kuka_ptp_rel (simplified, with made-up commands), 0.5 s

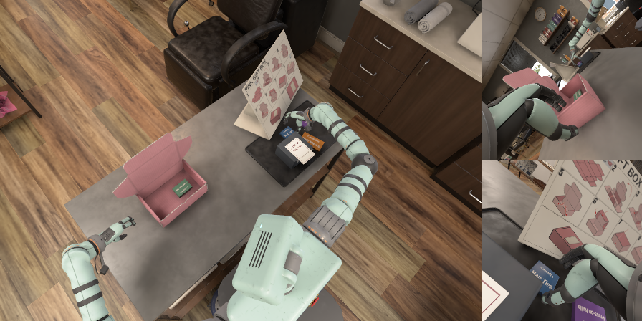R joints 6 82 -2 72 122 -60 -4, 452 -605 52, 0 18 -98, 100 -3 -1, 59, tips 13 3 105, 18 75 106, 4 75 105. L joints 47 53 -20 82 141 -88 -37, 538 216 129, 7 -42 -90, -15 89 -43, 40, tips 13 -13 105, 18 -65 105, 3 -65 105. Torso joints 238. Base. Camera 76 171 1252, 30 -35 -89, -70 -71 4

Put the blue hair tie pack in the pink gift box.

R: PTP_REL {A1 1.16, A2 -2.36, A3 -1.12, A4 -1.46, A5 -1.91, A6 1.20, A7 -1.52}
R: GRIP(59.6)
